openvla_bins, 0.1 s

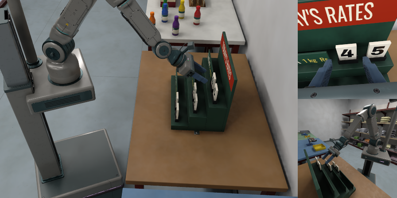R 234 -101 1282, 82 45 36, -6 68 -73, 59. Base. Camera 1017, 0 -73 -68

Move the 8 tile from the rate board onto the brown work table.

119 136 136 128 128 129 138 128 128 128
